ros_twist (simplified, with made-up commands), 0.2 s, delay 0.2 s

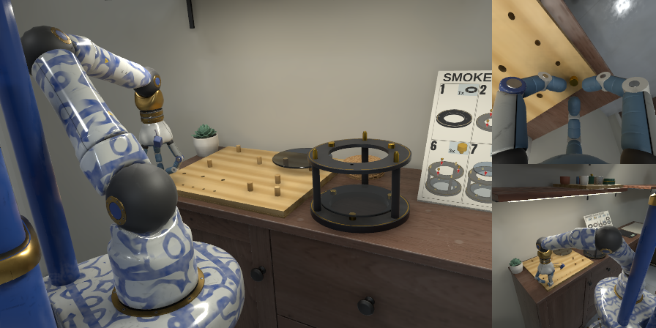R 273 422 40, 1 0 -100, -64 77 0, 24, tips 0 -20 132, 18 11 133, -17 10 133. Base. Camera -160 -634 431, 53 78 -33, 81 -58 -9

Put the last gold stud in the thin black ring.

twist: {linear: {x: 0.003, y: 0.000, z: -0.051}, angular: {x: 0.00, y: 0.00, z: 0.00}}
gripper: {position: 0.023}
thumb: {thumb_x: 0.000, thumb_y: 0.000, thumb_z: 0.000}
index: {index_x: -0.007, index_y: -0.007, index_z: -0.005}
middle: {middle_x: 0.000, middle_y: 0.000, middle_z: 0.000}
cmd_vel: {linear: {x: 0.000, y: 0.000}, angular: {z: 0.00}}
